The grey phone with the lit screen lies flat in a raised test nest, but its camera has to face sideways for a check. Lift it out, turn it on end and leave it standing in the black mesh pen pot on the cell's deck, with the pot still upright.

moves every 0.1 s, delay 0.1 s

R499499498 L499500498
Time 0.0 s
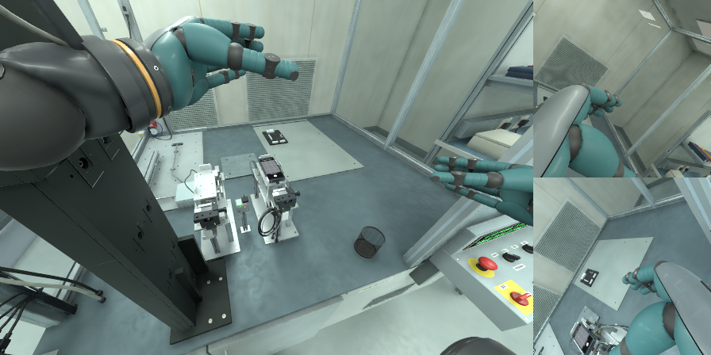C539 R576546312430524567571524566096t515488623i521606624m504606625r487607622l472604602e599591237 L501505316594509533531521407096t515512623i521394624m504394625r487393622l472396602e412504237

Rm500498500
Ri498500500m500481499r500489501l500498501
Ri496500500m500456485r500458494l502476507
Ri495500500m502446462r502437467l506446496
Rm502461457r503451448l507440468
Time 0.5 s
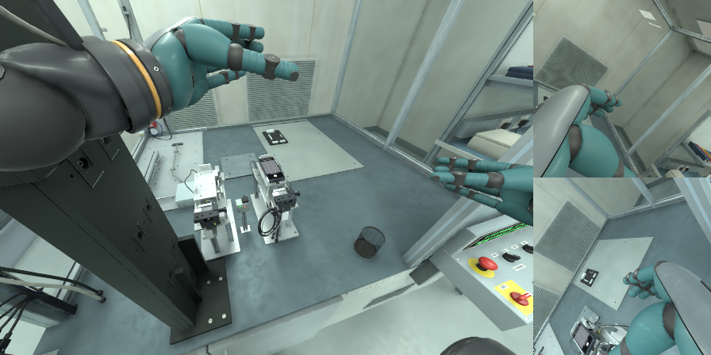C539 R576546312430524567571524566091t515488623i519605624m504582622r487588622l472597606e599591237 L501505316594509533531521407096t515512623i521394624m504394625r487393622l472396602e412504236

Ri498500500m502484470r502479458l505463455
Rl501490466
Rm500499494
R499500499i500499500m500500496r500501495l500501494
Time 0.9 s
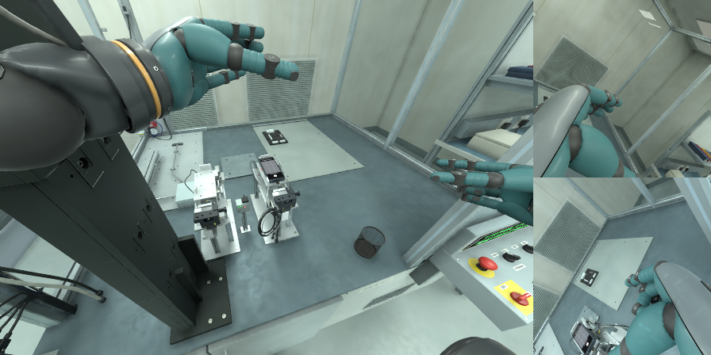C539 R576546312430524567571524566072t515488623i515605624m506544579r490540571l479538566e599591237 L501505316594509533531521407096t515512623i521394624m504394625r487393622l472396602e412504236

R496503503503498496500t500506501i500494501m500500497
R491508508506494491500t500511501i500491501
R485512514510491485500t500508501i500492501r500500499
R481515519513488481500i500497500
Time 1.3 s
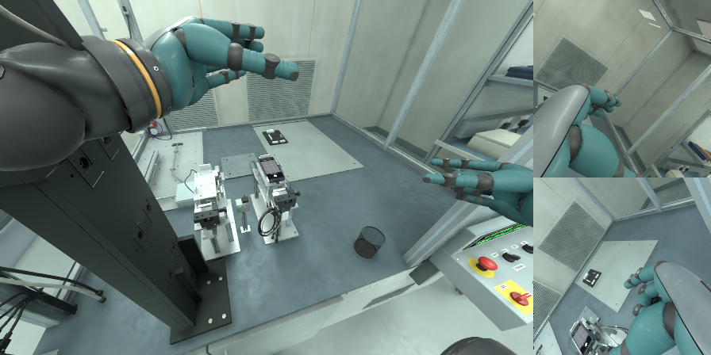C539 R574548314429526565570516570063t515494624i515599625m506544574r490541566l478539560e598593237 L501505316594509533531521407096t515512623i521394624m504394625r487393622l472396602e412504237

R477517521515486478500t500507501i500492501m500500499r500500499l501500499
R475517523516486477500t500502500i500499500m500499500r500499500l501500500
R474517524516485476500r500500501 L499499498
R474517524517485475500r500500501
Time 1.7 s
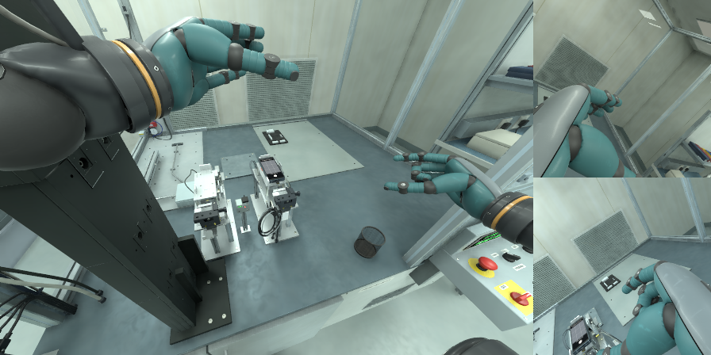C539 R564556324426536557553480582052t515501625i515591626m506544574r490540566l479539559e593599238 L501505316594509533531521407096t515512623i521394624m504394625r487393622l472396602e412504236

R473517525517485475500
R473516525517485475500m500501500
R473515524517485475500r500500499
R472515524516485476500
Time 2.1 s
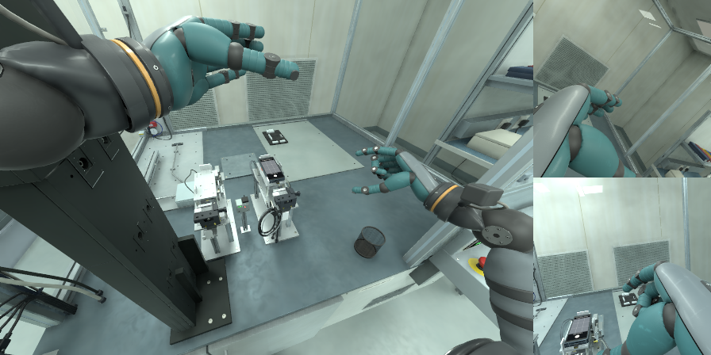C539 R553564335430550550519445581055t515499624i515594625m506543574r490540567l479539560e593599243 L501505316594509533531521407096t515512623i521394624m504394625r487393622l472396602e412504236

R472515525516485476500
R472515525517485475500
R472515524517485475500
R472515524517485476500
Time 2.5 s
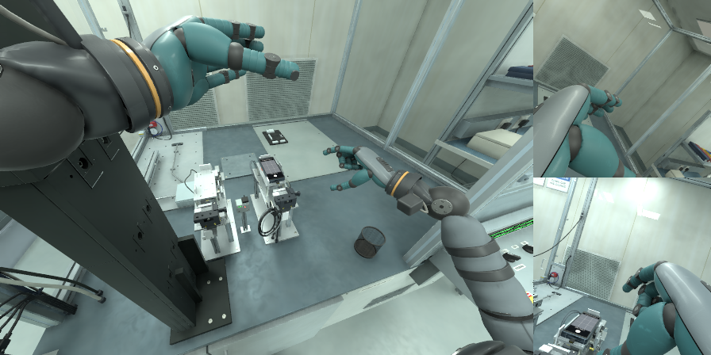C539 R540571347439563549477427565055t515499624i515594625m506544574r490540566l479539560e596593255 L500505316594509533531521407096t515512623i521394624m504394625r487393622l472396602e411503236

R472514524517485476500
R472515524517485475500
R472515524517485475500
R472515524516485476500
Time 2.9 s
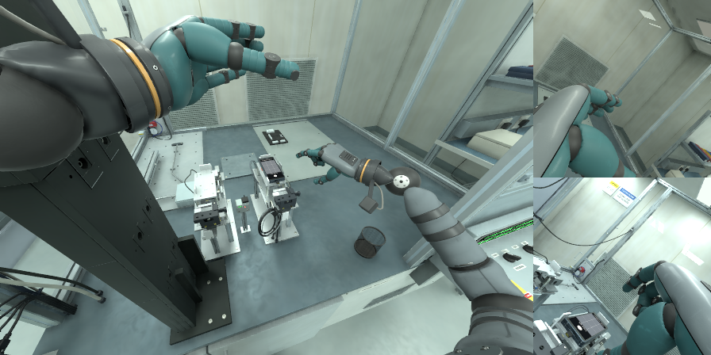C539 R528579358452570553438431536055t515499624i515594625m506544574r490540566l479539560e594587272 L500504316594509534531521407096t515512623i521394624m504394625r487393622l472396602e411503236

R472516525516484476500
R473517524517484475500
R474517524517485475500
R476517523516485477500
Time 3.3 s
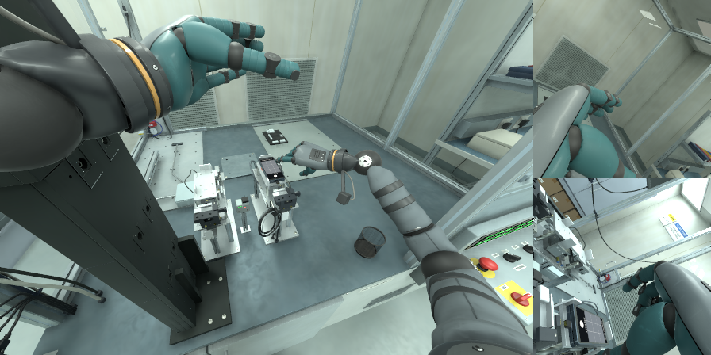C539 R517586370465571561411454503055t515499624i515594625m506544574r490540566l479539560e582586288 L500504316594509534531521407096t515512623i521394624m504394625r487393622l472396602e411503236

R480516520514487479500
R484515517512489482500
R488512513510492487500
R492508508507494491500
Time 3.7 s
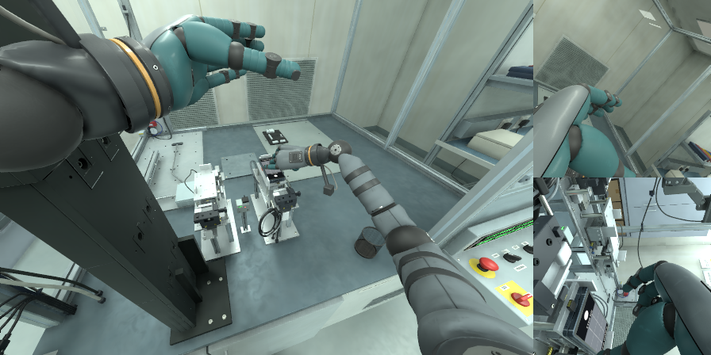C539 R508594380474567570403487477055t515499624i515594625m506544574r490540566l479539560e570583298 L500504316594509533531521407096t515512623i521394624m504394625r487393622l472396602e412503236

R496504504504497494500
R499501500
hold
hold
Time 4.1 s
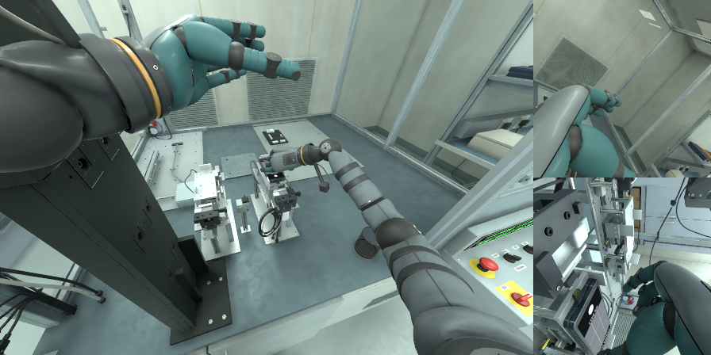C539 R506596383477564573404498471055t515499624i515594625m506544574r490540566l479539560e566582300 L500504316594509533531521407096t515512623i521394624m504394625r487393622l472396602e412503236

hold
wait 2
R499499497
hold
hold
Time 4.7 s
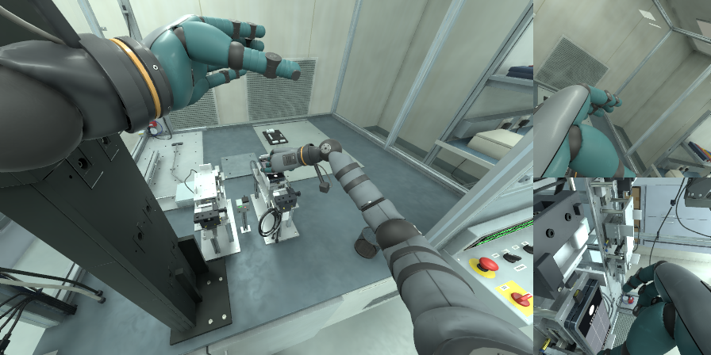C539 R506596383477564573404497472055t515499624i515594625m506544574r490540566l479539560e567582300 L500504316594509533531521407096t515512623i521394624m504394625r487393622l472396602e411503236

R499500500
R499508505
R498517510
R498519509
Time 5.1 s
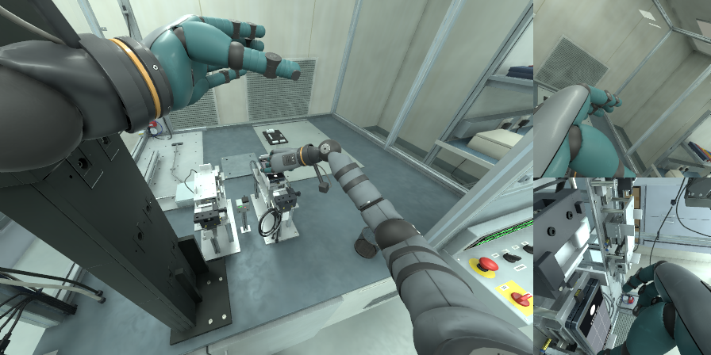C539 R506598384477565573404497472055t515499624i515594625m506544574r490540566l479539560e566582301 L500504316594509533531521407096t515512623i521394624m504394625r487393622l472396602e411503236

R498515506
R498511502
R499507500
R500503499
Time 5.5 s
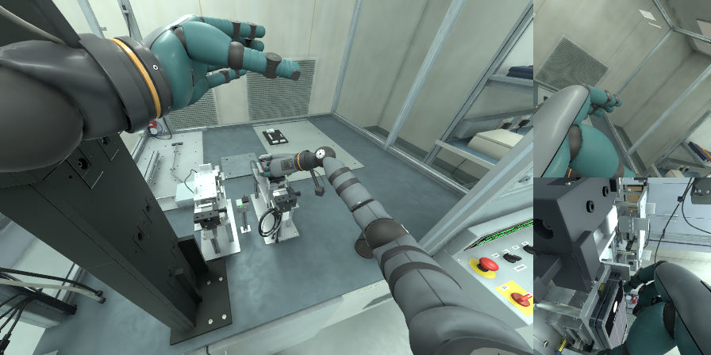C539 R506605388477564573404497472055t515499624i515594625m506544574r490540566l479539560e562583301 L500504316594509533531521407096t515512623i521394624m504394625r487393622l472396602e412503235

hold
hold
Rt500505500i500494500
hold
Rt500505500i500494500
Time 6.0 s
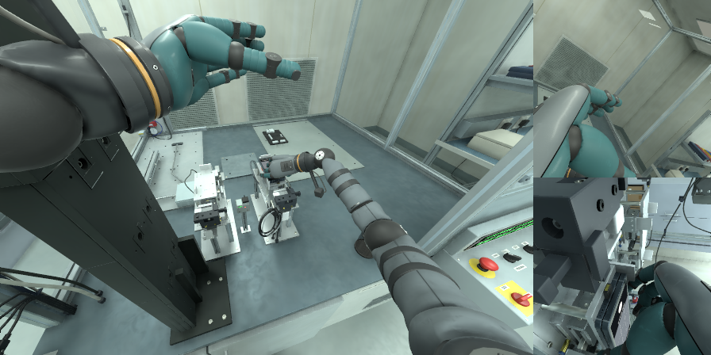C539 R506606388477564573404497472053t515500624i515593625m506544574r490540566l479539560e561584301 L500504316594509533531521407096t515512623i521394624m504394625r487393622l472396602e411503236

Rt500505500i500494500
Rt500505500i500494500
Rt500505500i500499500
Rt500505500i500494500
Rt501515499i501484499m500500497r500500498l500501498
Rt501524498i502474497r500500497l500500497
Rt501526497i502473496m500500497r500500497l501500497
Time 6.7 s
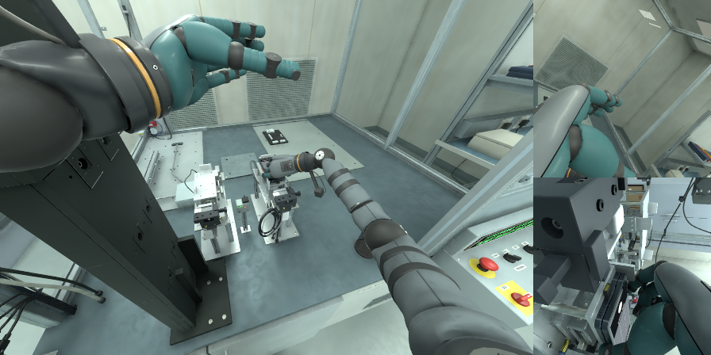C539 R506606388477564573404497472042t515507624i515585625m506544574r490540565l479539559e561584301 L500504316594509533531521407096t515512623i521394624m504394625r487393622l472396602e411503236

Rt501528496i502472495m500500497r500500497l501500497
Rm500500497r500500497
Rm500500497r500500497l500500498
Rm500500497r500500497l500500498
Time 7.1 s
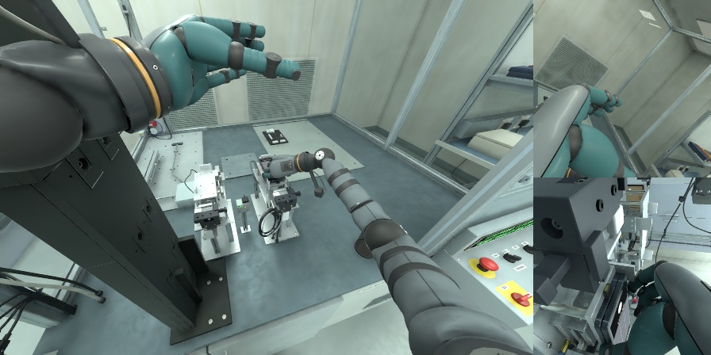C539 R506606388477564573404497472041t515508624i515584625m506544569r490540561l479539555e561584301 L500504316594509533531521407096t515512623i521394624m504394625r487393622l472396602e412503236

hold
R500496498m500500497r500501497l500501498
R500489498
R500479498m500500497
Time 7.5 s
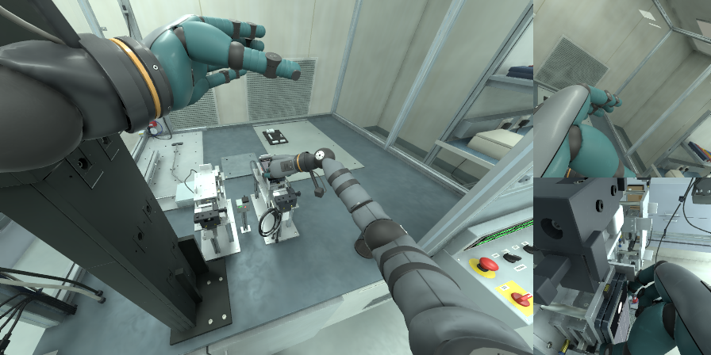C539 R506606388477565573404497472041t515508624i515584625m506544566r490540558l479540553e562584301 L500504316594509533531521407096t515512623i521394624m504394625r487393622l472396602e412503236

R501472498m500501498r500501499l500501499
R501467497500501502500
R501466497498505505500
R503467496497509508500r499501499l500501499
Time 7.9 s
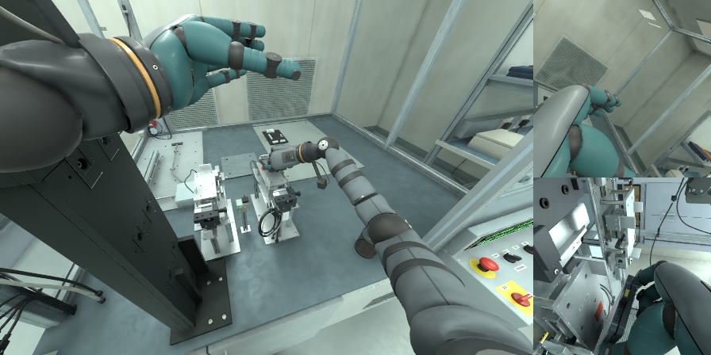C539 R506595387477565573404496472041t516508624i515584625m506545563r490541557l478541551e563580303 L500504316594509533531521407096t515512623i521394624m504394625r487393622l472396602e412503235

R506469495497511510500
R511473492496513512500
R515478490495514512500
R519482488496514512500
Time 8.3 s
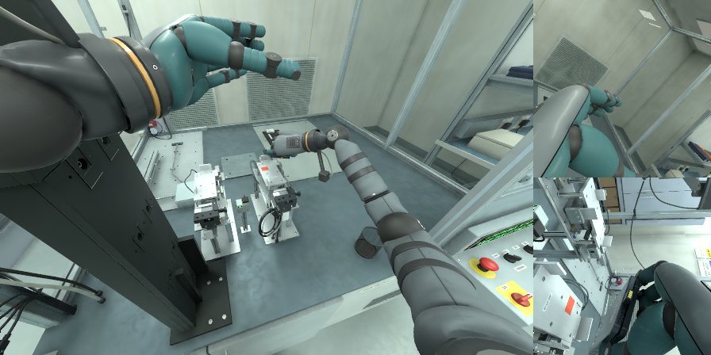C539 R509582386479566572402481489041t516508624i515584625m506545563r490542556l478542551e568579301 L500504316594509533531521407096t515512623i521394624m504394625r487393622l472396602e412503235

R521486487496514512500
R522491487495513512500
R522493487495513513500
R521496487496514512500
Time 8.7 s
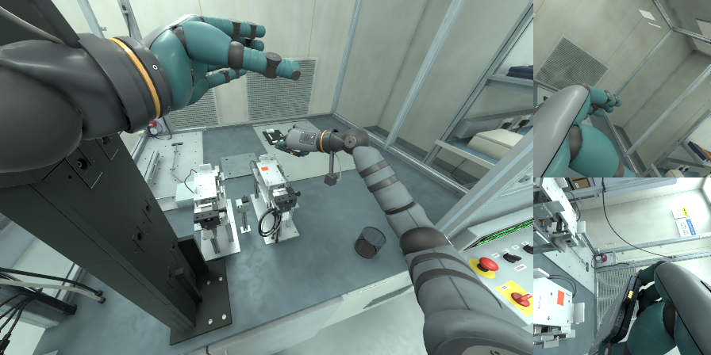C539 R518577381482568571408464511042t516508624i515583625m506545563r490542556l478542551e577581295 L500504316594509533531521407096t515512623i521394624m504394625r487393622l472396602e411503235

R520499488496514512500t499528496r500501500e519504481
R519500489495514512500
R519501489495513512500
R517503489496513512500
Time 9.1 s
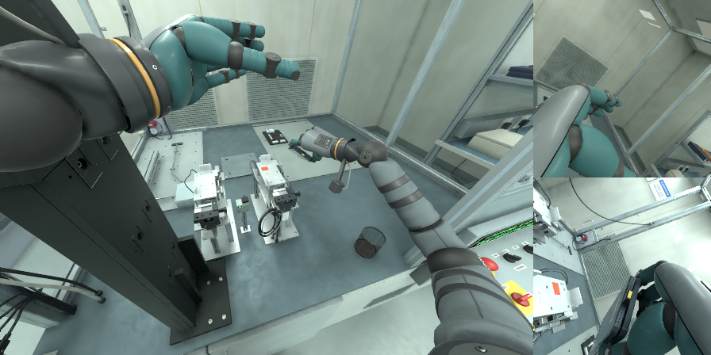C539 R528576376484570570421449533042t515508624i515583625m506545563r490543556l478542551e586583286 L500504316594509533531521407096t515512623i521394624m504394625r487393622l472396602e411503236

R516504490495514512500
R515504491495514512500
R514505491495514512500
R513507491495514512500
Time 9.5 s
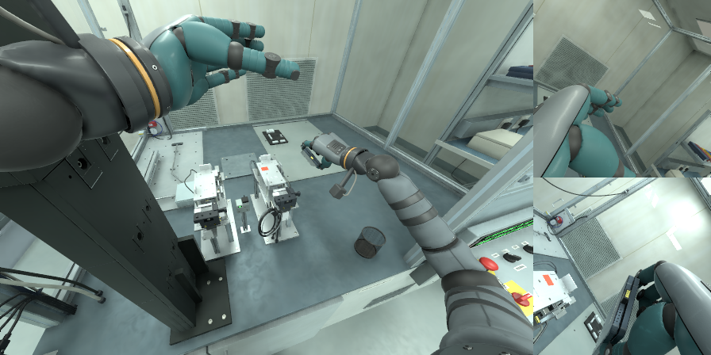C539 R536578373485572568440439552042t515508624i515583625m506545563r490543556l478542551e589588278 L500504316594509533531521407096t515512623i521394624m504394625r487393622l472396602e411503236

R513507492495514511500
R514508492495514511500
R514508492496514512500
R515508491496514512500
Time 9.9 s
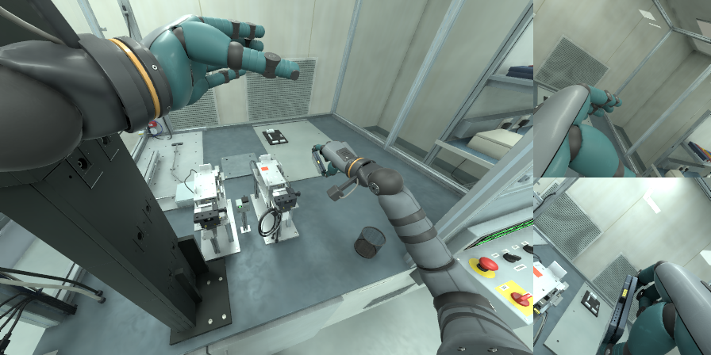C539 R542582369486575565465435567042t514508624i515583625m506545563r490543556l478542551e586597273 L500504316594509533531521407096t515512623i521394624m504394625r487393622l472396602e411503236

R516509490495513512500
R518509489495513511500
R520510488495514511500
R522510487495514512500
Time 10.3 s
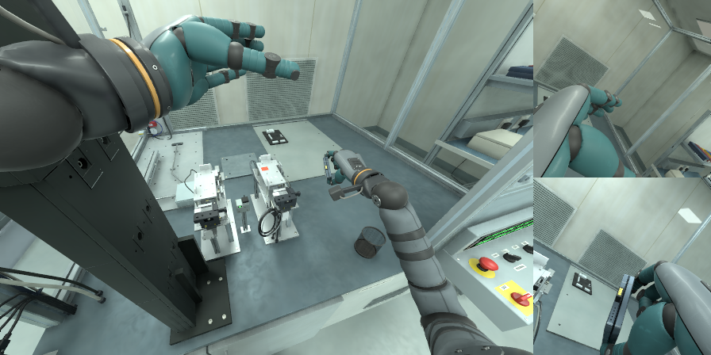C539 R550587366485577563492436576042t514508624i515583625m506545563r490543556l478542551e580604267 L500504316594509533531521407096t515512623i521394624m504394625r487393622l472396602e411503236

R524511486495514512500
R527511485496514511500
R530512483496513511500
R532513482495513512500
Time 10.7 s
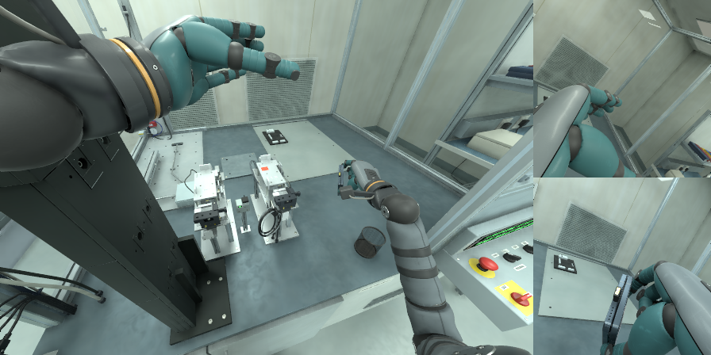C539 R561592360484578560520443580042t514508624i515583625m506545563r490543556l478542551e575610260 L500504316594509533531521407096t515512623i521394624m504394625r487393622l472396602e411503236

R533513481495514512500t503528496
R534513481495514511500
R534514481495514511500
R533515481495514512500
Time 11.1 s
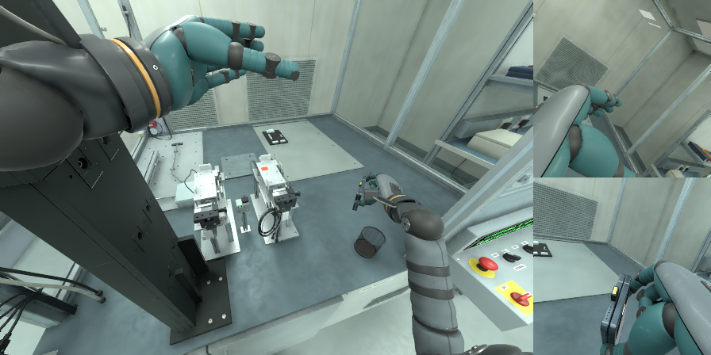C539 R575598352482579558546455576042t514508624i515583625m506545563r490543556l478542551e572613253 L500504316594509533531521407096t515512623i521394624m504394625r487393622l472396602e411503236

R532516482495513512500
R528517484495513511500
R523516487496512509500
R517514490496510508500
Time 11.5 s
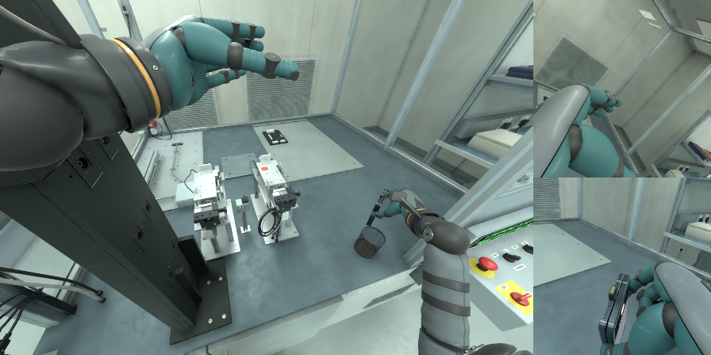C539 R590606345478580556568471567042t514508624i515583625m506545563r490543556l478542551e570615249 L500504316594509533531521407096t515512623i521394624m504394625r487393622l472396602e411503236

R512512492497508507500
R507510495498506505500
R504510496
R502507497500501500500
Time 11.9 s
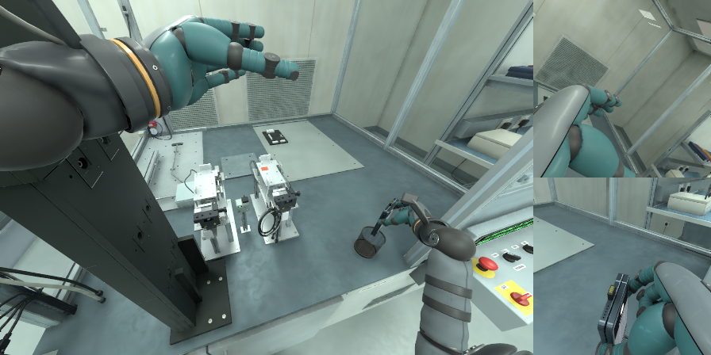C539 R595612342477580555579482559042t514508624i515583625m506545563r490543556l478542551e567616248 L499504316594509533531521407096t515512623i521394624m504394625r487393622l472396602e411504236

hold
hold
hold
hold
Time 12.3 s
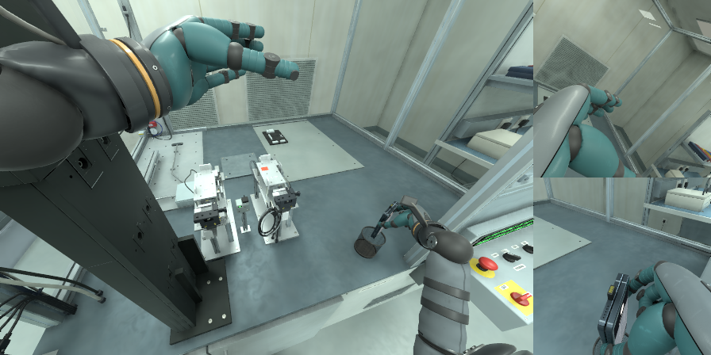C539 R596615342477580555579483559042t514508624i515583625m506545563r490543556l478542551e566616247 L499504316594509533531521407096t515512623i521394624m504394625r487393622l472396602e411504236

hold
R499498500
hold
R499498499
